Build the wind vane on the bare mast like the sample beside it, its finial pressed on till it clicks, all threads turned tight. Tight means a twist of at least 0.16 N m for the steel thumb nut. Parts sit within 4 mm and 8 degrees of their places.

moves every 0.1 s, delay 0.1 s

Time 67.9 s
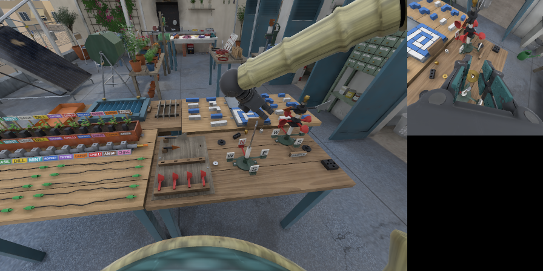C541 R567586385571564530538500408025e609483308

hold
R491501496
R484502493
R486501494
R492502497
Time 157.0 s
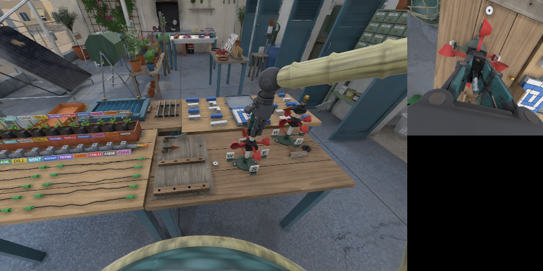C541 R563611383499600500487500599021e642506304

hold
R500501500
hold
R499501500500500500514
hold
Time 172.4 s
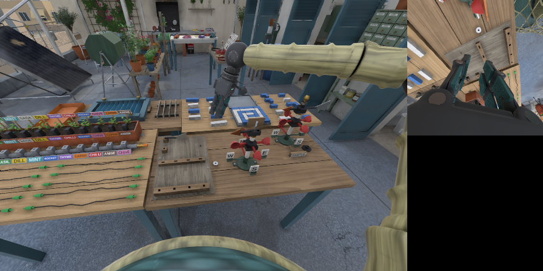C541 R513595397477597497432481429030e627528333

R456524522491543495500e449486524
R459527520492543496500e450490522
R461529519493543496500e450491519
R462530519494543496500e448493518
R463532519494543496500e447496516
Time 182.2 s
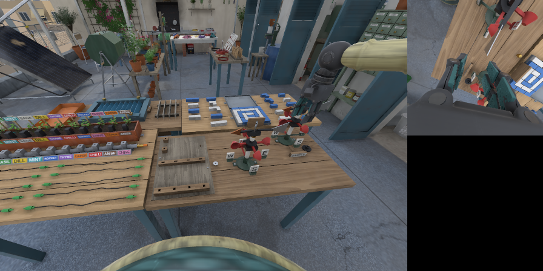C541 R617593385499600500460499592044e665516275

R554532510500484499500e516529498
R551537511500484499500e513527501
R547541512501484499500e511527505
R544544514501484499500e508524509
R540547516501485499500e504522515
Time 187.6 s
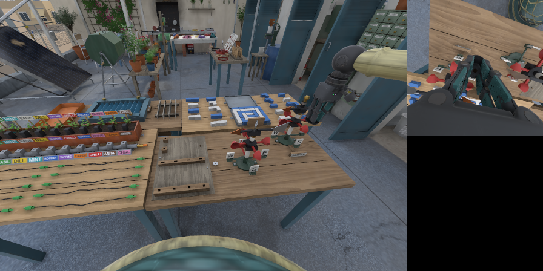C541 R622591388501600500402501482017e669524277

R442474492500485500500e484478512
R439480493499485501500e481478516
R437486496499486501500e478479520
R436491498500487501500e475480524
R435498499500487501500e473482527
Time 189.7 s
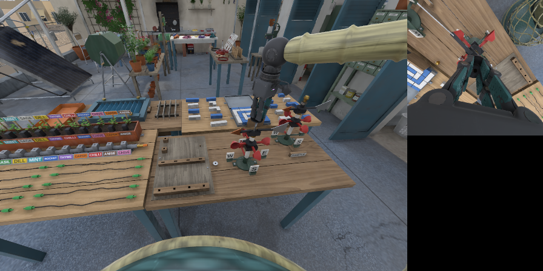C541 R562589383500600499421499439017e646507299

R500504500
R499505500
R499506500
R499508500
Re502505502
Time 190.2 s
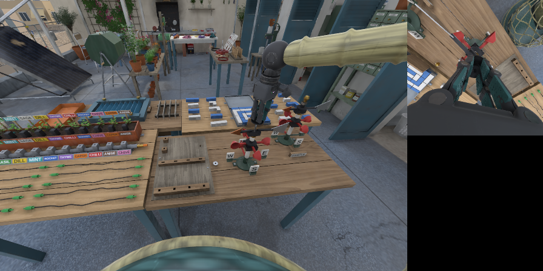C541 R562592383501600499421500439017e646507300

hold
hold
hold
R498507499501500498500
R497514499502500497500
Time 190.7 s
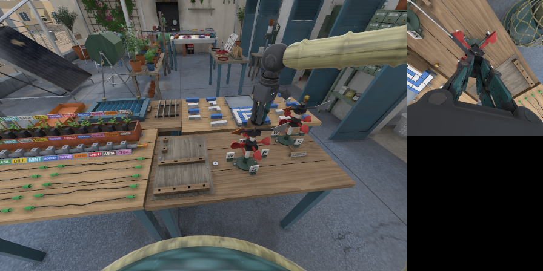C541 R562593383501600500421500439017e645508301

R498513499502500498500
R498510500
R500507501499500503500
R502506502497500504500
R502507502497500503500
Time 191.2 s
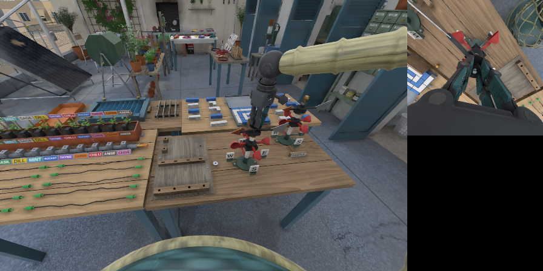C541 R562597383502600501421503439017e645508302

hold
hold
R501502502499500501500
R502498502498500502500
hold
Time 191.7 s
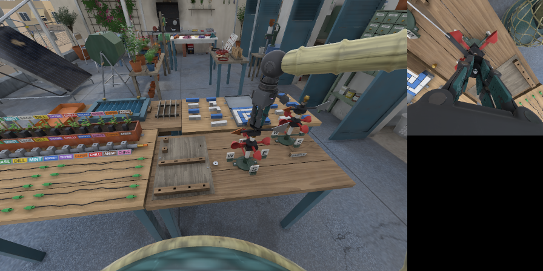C541 R562597383498600497421497439017e647510302

hold
R501500502
R500501502
R498501501503500497500e497497501
R496502499505500494500
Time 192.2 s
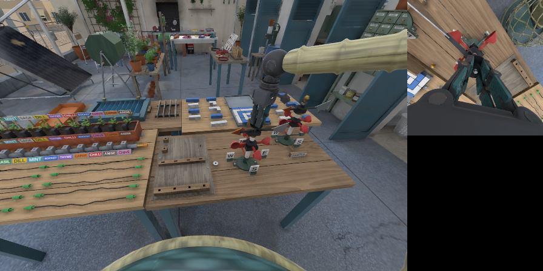C541 R562597383498600497421497439017e646510302

R496501499504500496500
R498501499501500499500
R501500501498500503500
R503500502496500505500
hold
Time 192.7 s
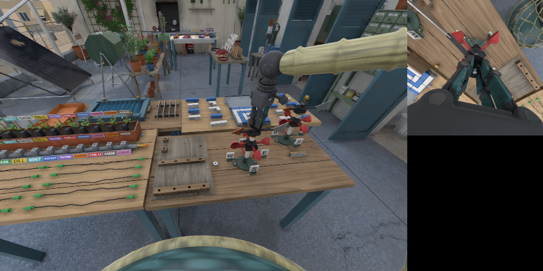C541 R562598383501600500421500439017e647510302

R501501501
R499502501501500499500
R498503501501500498500
R499503500
R499501500
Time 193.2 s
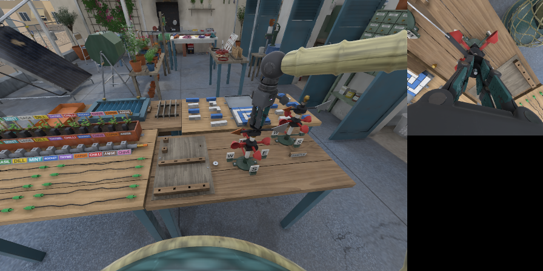C541 R562599383500600499421500439017e646509302

hold
hold
R500505500
R499510500
R499511500
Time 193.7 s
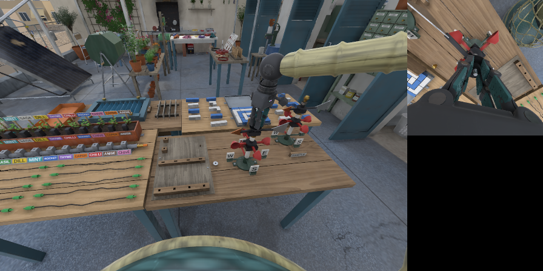C541 R562601383501600499421500439017e646510303

R499508500e502505503
hold
hold
hold
R500501501500500500519
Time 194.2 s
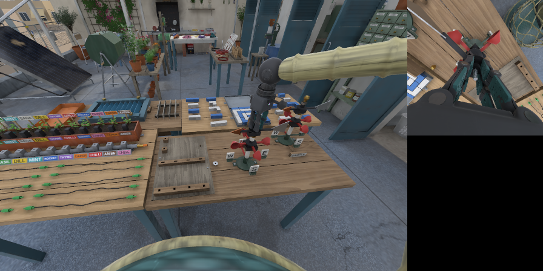C541 R562603383500600499421500439017e646511303

hold
hold
hold
R495497504
R488495513
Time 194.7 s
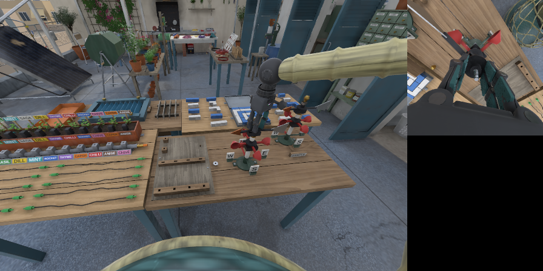C541 R561603384500600499421500439036e645511304

R478495524501498499500
R467496532501493497500e464493532
R457502532501487494514e454495539
R450514524502480491500e447496541
R448524513502474489500e444498539
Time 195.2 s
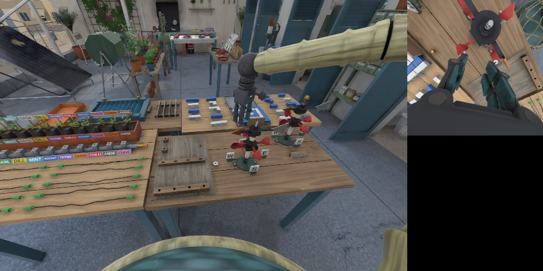C541 R542604398509600501434507425050e624508322

R450531504501471488500e443501536
R456537495499470486500e446504532
R464543487497469485500e449507528
R475548480496470485500e455510524
R486552474495471485500e461512521
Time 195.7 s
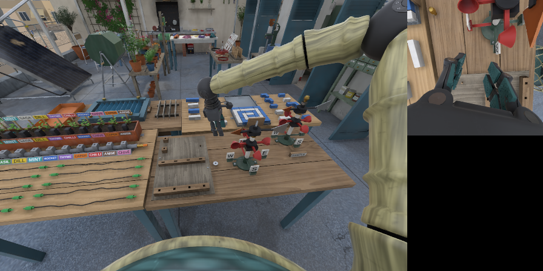C541 R520626394532594509489513401050e594511339

R496551473494474486500e468514518
R504551473493477488500e473517517
R507542478495483491500e481515513
R507530484496489494500e487512509
R505516491498495496500e494507505
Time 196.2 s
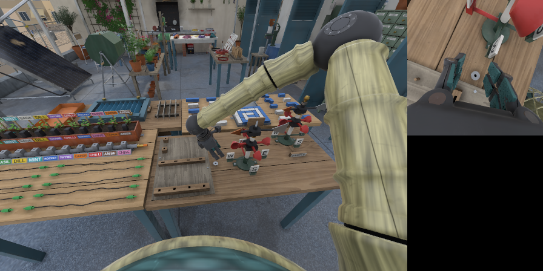C541 R522651382547587515528501404050e581519348

hold
R500501500500500500500
hold
hold
hold
R500507499
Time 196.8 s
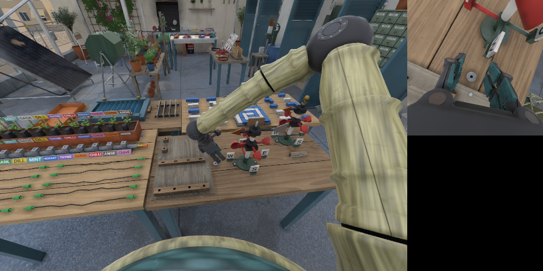C541 R522652381548587515530500405050e580520348

R500516499
R500523499
R500525499e495517509
R500519499e497515507
R500512499e498509504
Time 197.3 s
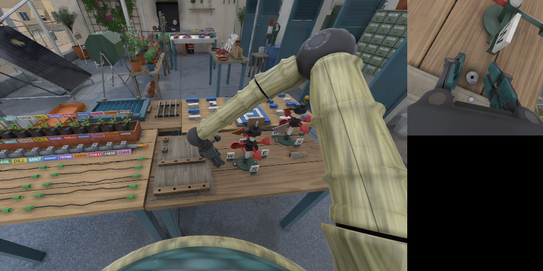C541 R522663380548587515530500405050e577527352

R499506500
hold
hold
R500499499500500500470
hold
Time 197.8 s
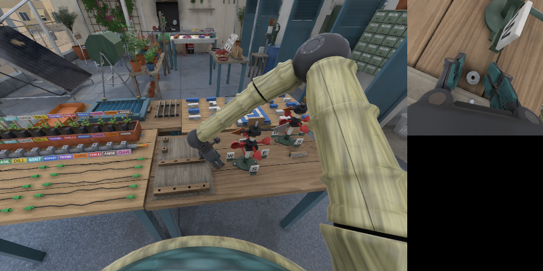C541 R522665380548587515530500405050e577528353

R500500500
hold
hold
hold
R500489500
R500475500
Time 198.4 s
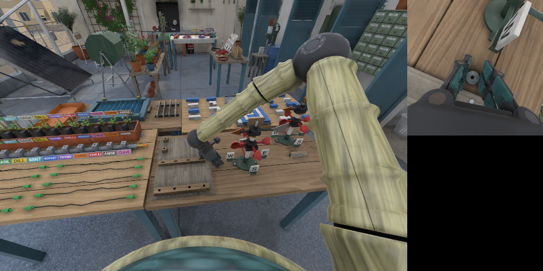C541 R522664380548587515530500405027e577528352

R499459499e512474486
R500448498500499500500e517470482
R501444493498492502500e524466476
R502445486496484504500e533466471
R507447479495476505500e546470466
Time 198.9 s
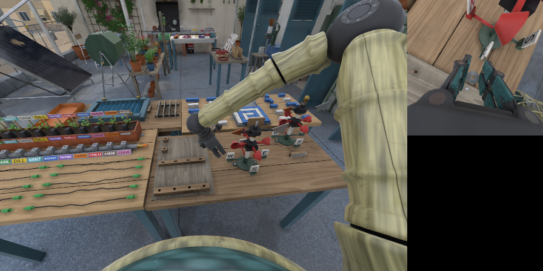C541 R523636377543588519542499409027e589509340

R512449475494469505500e558475460
R518454477496465505500e566483456
R522457483497464505500e571492453
R525460490498465504500e572501452
R527463495500466503500e570511452
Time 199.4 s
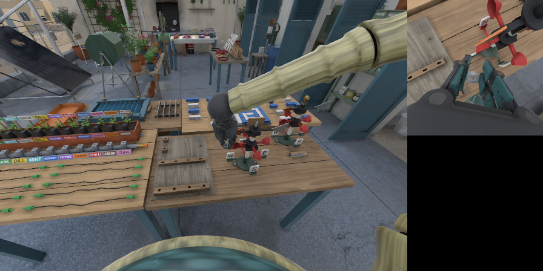C541 R531612367520593531585499448027e617501321

R528466500502467502500e566519453
R531468507504467501500e563526452
R534469512506467500500e560533452
R537471517507468500500e554538455
R538475523508471499500e545540462
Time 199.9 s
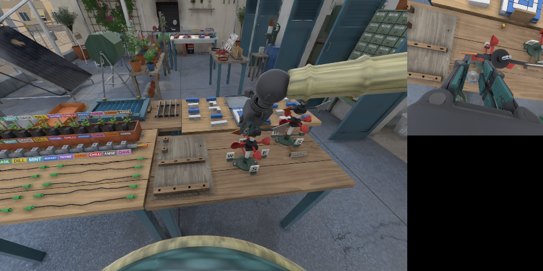C541 R548594370494591542600503508027e654513294

R532481523507477499500
R521488518505486499500
R510493510503493499500
hold
R499500500
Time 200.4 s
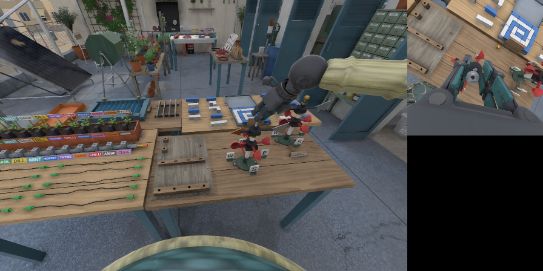C541 R561586380481587546592500538027e669527281

hold
hold
hold
R499500508
R498501515
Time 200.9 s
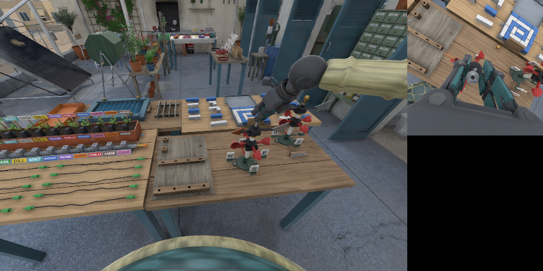C541 R561586381481587546592500538027e668527282

R498503514
R499503507
R500502501
R500503500
R499505500
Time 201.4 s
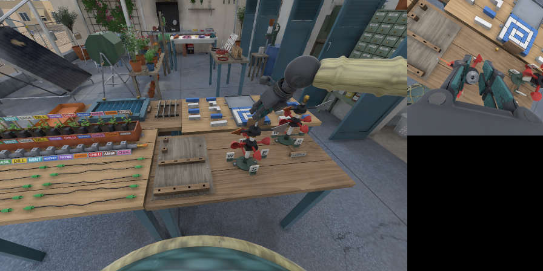C541 R561588385481587546592500538027e667526284

R499505500
R499505500
R499506500
R499504500
hold
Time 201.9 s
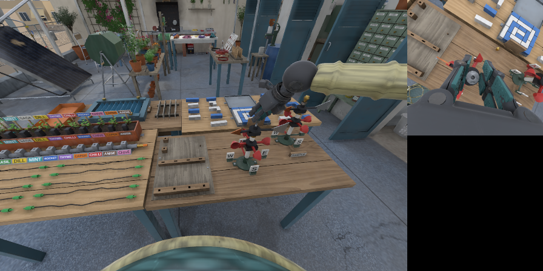C541 R561591385481587546592500538027e667526285

hold
R500505499
R499511499
R499510500
R500507500e502506502
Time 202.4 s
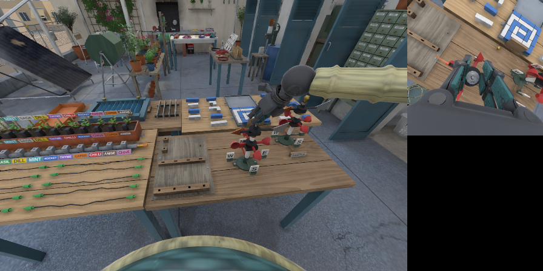C541 R561594385481587546592500538027e667527285

hold
R500502500
hold
hold
R499502500500500500514
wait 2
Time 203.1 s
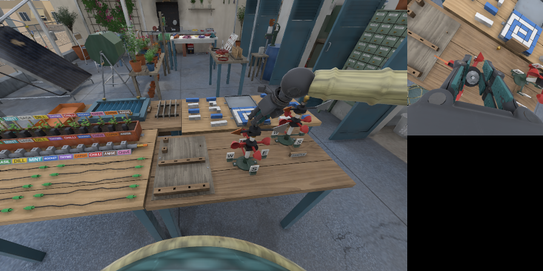C541 R561596385481587546592500538037e667529286

hold
R500499499497500499500
R500500498493500497500
R500502498488500495500
R500503497482500493500
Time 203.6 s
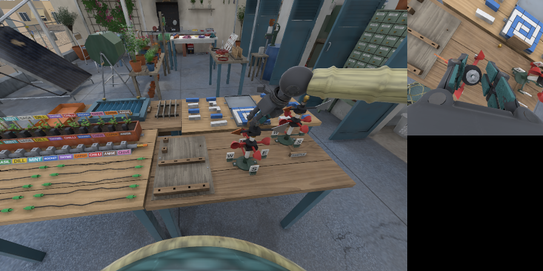C541 R561596385483589542592500538041e666527287

R500503496479500491500
R500502496478500491500e473483529
R500501496481500492500e477489525
R501501497486500494500
R501501498492500497500
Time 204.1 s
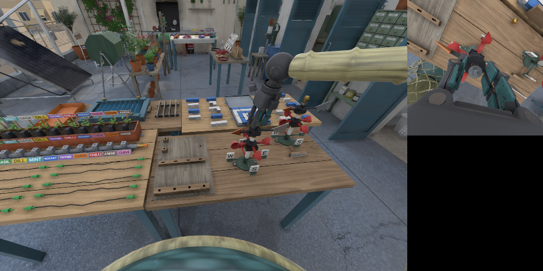C541 R562597382498600505592500538041e652517302

R500500499497500499500
hold
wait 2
R499500500
hold
R500501500
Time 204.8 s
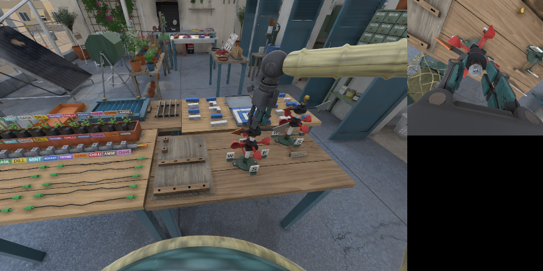C541 R562597382500600500593500538041e651517303

hold
hold
hold
R499500500500500500475
hold
hold
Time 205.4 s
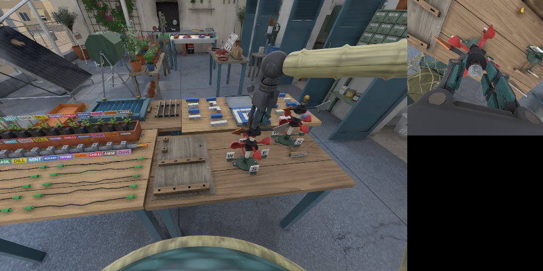C541 R562598382500600500593500538025e651517303

hold
R499499499500511500500
R499500499499533500492
R499500499499547500500e491485498
R499500499499551499500
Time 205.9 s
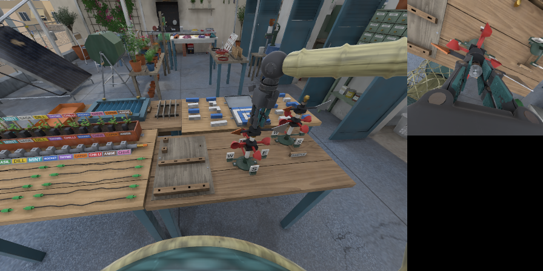C541 R562598382500600500600500506023e649513302

R499500499499552500500e489482497
R499500499499553500500
R499501499499554499500e486480496
R498501499499554500500
R498501499499553500500
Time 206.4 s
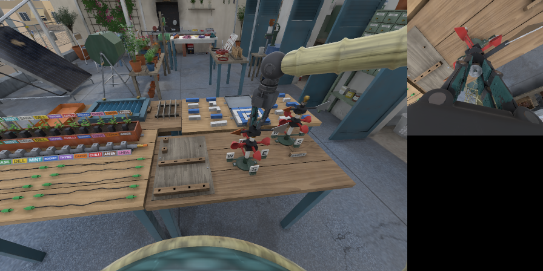C541 R562598383500600501558501418022e642502299

R498501499499554500500e480476496
R498501499499554500500
R498501499498555500500e475474496
R498501499498556500500
R497501498498557500500e469473495
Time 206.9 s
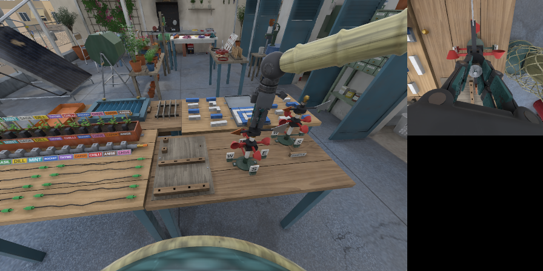C541 R562598383500600501459501409022e629488296

R497501498499557500500
R497501498498557500500e462473495
R497502498498557500500
R496502498498557500500e455475496
R496502498499557500500e454477497
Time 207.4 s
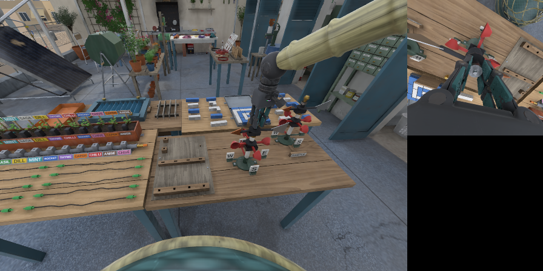C541 R562598383500600501401500483022e612476293

R496502498499557500500e451479497
R496502498498557500500e448481498
R496502498498556500500e447485499
R496502498499556500500e446487500
R495502498499557500500e445490500
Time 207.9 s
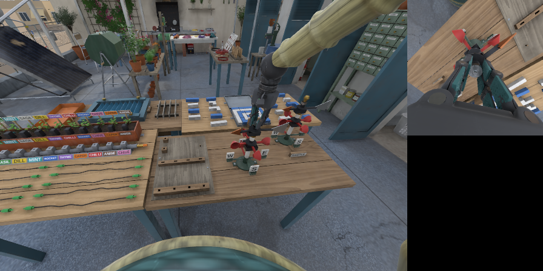C541 R563598383500600500440500580022e586465291

R495503498498557500500e444494501
R495503498498556500500e444497502
R495503498498556500500e444500503
R495503498498557500500e443504504
R495503498498556499504e445507505
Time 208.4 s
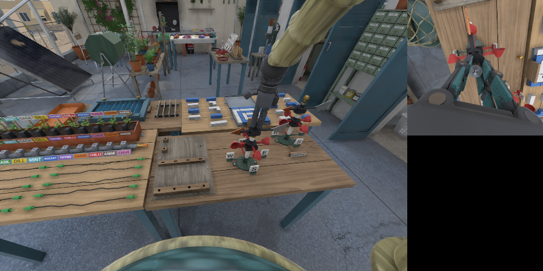C541 R563598383500600501553499585022e550462291

R495503498498537500500e463506505
R495503498499514500500e484504504
Re496502502
hold
hold
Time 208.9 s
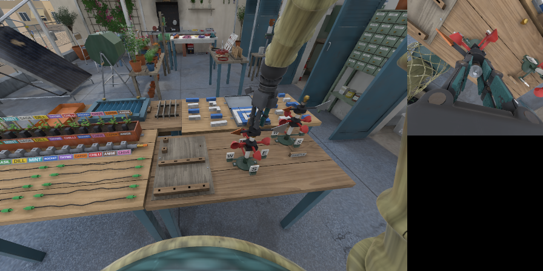C541 R563598383501600501584499554022e540463292

hold
R495503498499499501513
hold
R496502499
hold
R500500500500491501500
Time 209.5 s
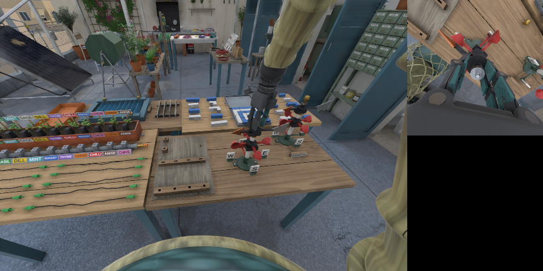C541 R562598382500600500584500555035e541463292

R500500500500469500500
R500500500500451500500
R500499500501444501500e556496497
R500499500501443501500
R500499500501443501500e557502499
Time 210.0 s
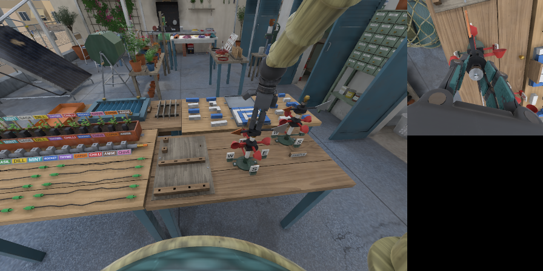C541 R562598382500600500513500599035e564461291

R499499500501443500500
R500500500501443500500e556509501
R500500500500444501500
R501500500500445501500
R500500500501444500500e551518503
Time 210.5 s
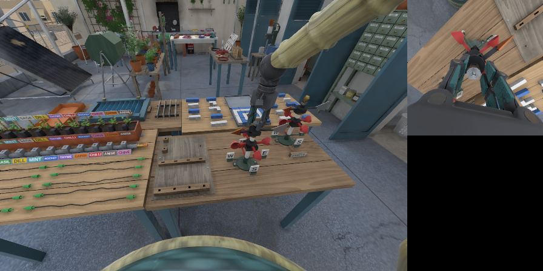C541 R562598382500600500425500566035e588465292

R499499499501443500500
R500499500500444500500
R500500500500444500500e546527506
R500501500500444501500
R501500500500444501500
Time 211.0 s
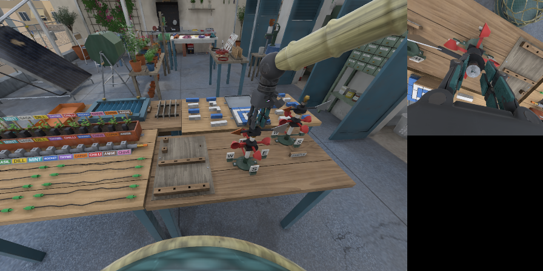C541 R562598382500600500411500453035e620481295

R500499500501444500500e535528506
R499500500501444500500
R500500500500444500500
R500500500500445500500e526527506
R499500500500446501500
